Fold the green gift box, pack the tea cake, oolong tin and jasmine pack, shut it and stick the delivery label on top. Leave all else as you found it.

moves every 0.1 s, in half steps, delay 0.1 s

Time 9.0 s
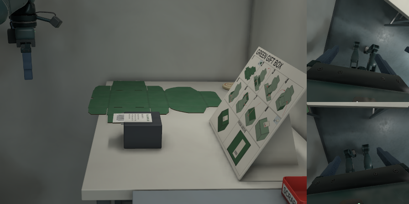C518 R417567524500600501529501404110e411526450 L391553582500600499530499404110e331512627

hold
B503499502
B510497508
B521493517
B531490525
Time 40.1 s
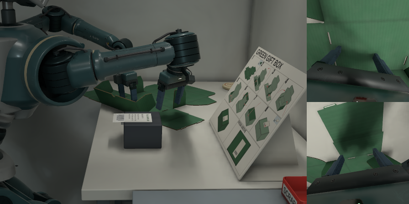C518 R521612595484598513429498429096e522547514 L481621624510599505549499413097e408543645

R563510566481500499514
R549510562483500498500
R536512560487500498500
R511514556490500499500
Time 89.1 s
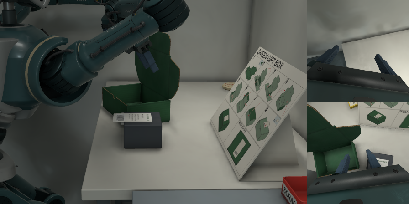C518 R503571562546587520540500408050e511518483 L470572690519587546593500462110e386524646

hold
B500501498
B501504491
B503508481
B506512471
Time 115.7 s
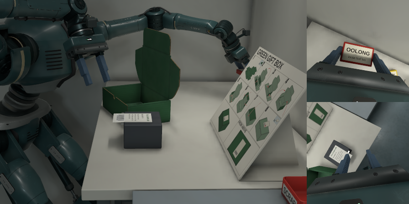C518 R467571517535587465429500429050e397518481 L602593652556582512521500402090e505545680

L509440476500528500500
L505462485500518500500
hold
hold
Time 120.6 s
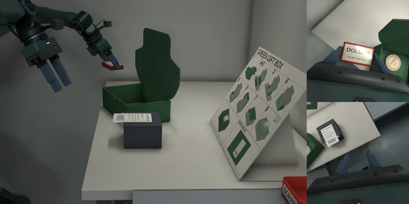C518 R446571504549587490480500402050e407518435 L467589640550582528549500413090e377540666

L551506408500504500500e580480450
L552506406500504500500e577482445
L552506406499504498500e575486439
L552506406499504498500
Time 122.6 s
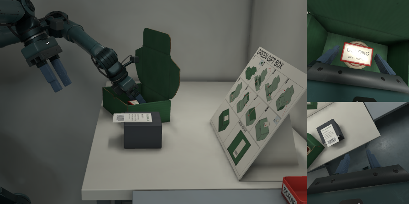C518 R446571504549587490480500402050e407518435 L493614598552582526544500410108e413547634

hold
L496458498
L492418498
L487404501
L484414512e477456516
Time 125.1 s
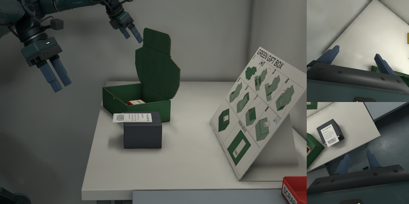C518 R446571504549587490480500402050e407518435 L491565668551581528549500413108e389535657

L565500493
L525500495
hold
hold
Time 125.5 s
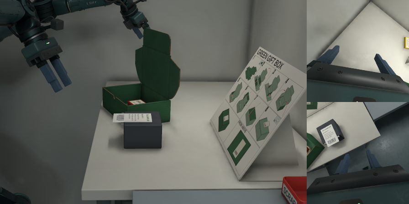C518 R446571504549587490480500402050e407518435 L499565667551581529549500413108e397535650

hold
hold
B501501499
B502503497
B504507494
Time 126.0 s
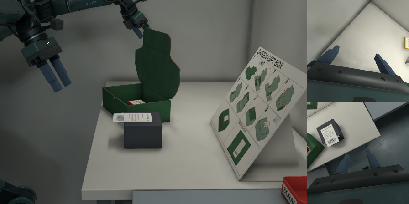C518 R446571504549587490480500402050e407518435 L499565667551581529549500413108e398535651

B506511490
B508515486
B510518483
B512520481
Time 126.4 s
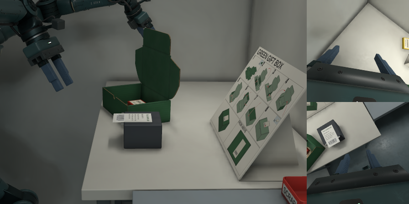C518 R447571506549587488477500403050e405518439 L506565667552581527546500411108e404535655

B513523478
B515526475
B517529472
B518531470
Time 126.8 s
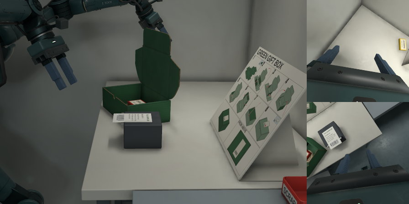C518 R449571510548587485470500405050e403518447 L519565667554581523540500408108e418535662

B519533469
B520535467
B521537465
B522537464
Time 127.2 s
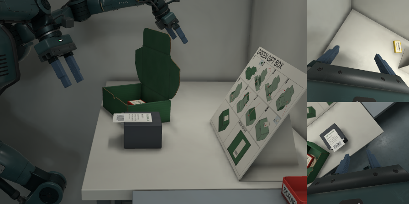C518 R452571515546587480461500408050e400518457 L537565665556581518531500405108e436535670

B523538464
B522538464
B522538464
B522538464
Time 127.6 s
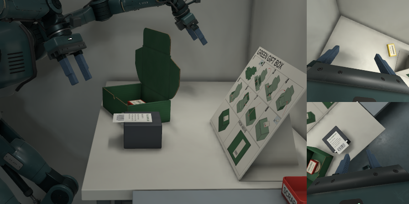C518 R457571521543587475451500413050e398518469 L557565660557581512520500402108e458535677

B522537464
B521536465
B521535467
B519533469
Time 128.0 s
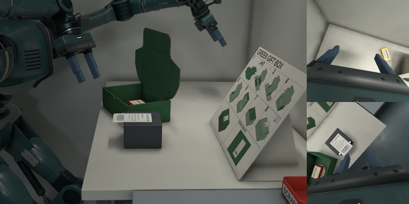C518 R461571526541587471442500419050e398518481 L576565654558581505509500400108e479535681

B518531471
B517528473
B515526475
B513523477
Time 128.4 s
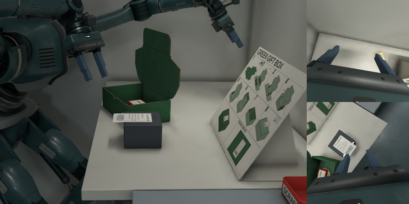C518 R466571530538587467435500424050e398518490 L591565647559581500501500400108e496535682

B512521480
B510518484
B508514487
B506510490
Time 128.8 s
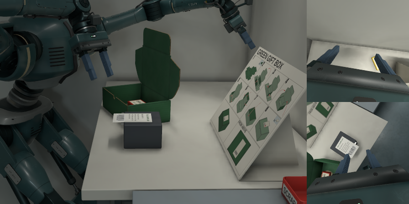C518 R469571532536587465431500428050e399518495 L601566642558581497495500400108e506535683

B504507493
hold
L500500500
hold
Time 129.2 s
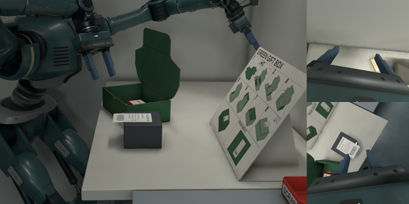C518 R470571533535587465429500429050e399518497 L603565640558581496493500400108e509536682

hold
hold
L487518482483474510496
L474534462464448521500
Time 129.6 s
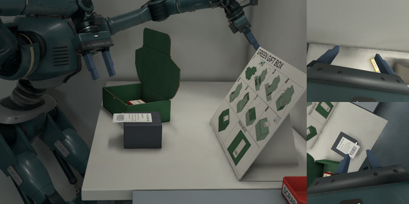C518 R470571533535587465430500429050e399518497 L602567639556582496501495400106e509536681

L469542453458440527500
L471540454458440527506
L474540455457438525500
L477540456457438525500
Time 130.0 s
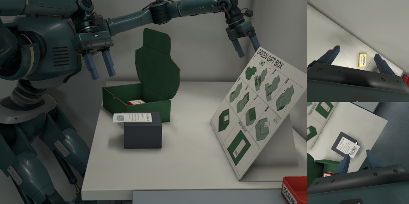C518 R470571532535587465430500429050e399518497 L596576629542590491547469417110e511539676

L481542455457438525500
L484540456458440527500
L486540455458440527500
L490540455457440525500
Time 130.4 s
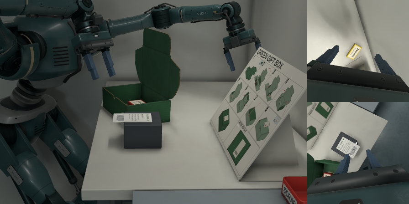C518 R470571532535587465430500429050e399518497 L592584619531593478584463460110e513544672

L492542454457438525500
L494542457457438525500
L499540457457440525500
L501540458458440527500
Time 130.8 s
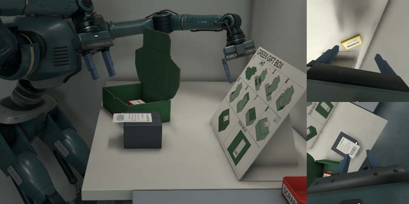C518 R470571533535587465430500429050e399518497 L591593610528588462596476513110e514550673

L503540457458438527500
L504538459460442523500e500522509
L504524475474464515500
hold
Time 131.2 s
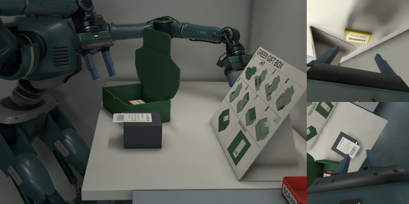C518 R470571533535587465430500429050e399518497 L592601602530581450585500552110e514555674

hold
hold
hold
L502526492500498500500
L504552484
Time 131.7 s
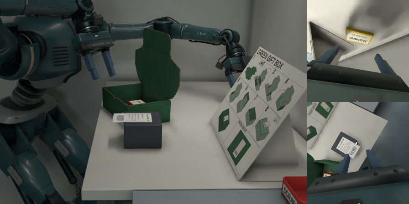C518 R470571533535587465430500429050e399518497 L592601602531581450585500553110e514556673

L506562483500498500500
L505552485
L506544487
L507536489
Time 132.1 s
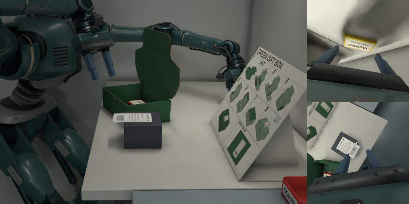C518 R470571533535587465430500429050e399518497 L593614598531581450584500554110e515562668

L506530490
L503526494
L502516496
hold
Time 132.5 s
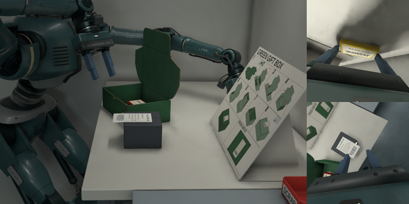C518 R470571533535587465430500429050e399518497 L594620596531581450584501554110e515565665

hold
L500498500500498500497
hold
L500500500502500499497
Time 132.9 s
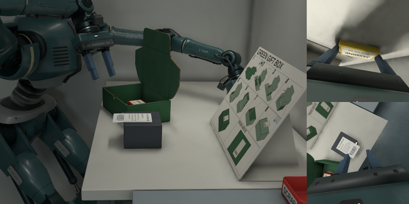C518 R470571533535587465430500429050e399518497 L594620596532581450584501554107e515565665

hold
L499500498500500500497
hold
L500500500500500500497
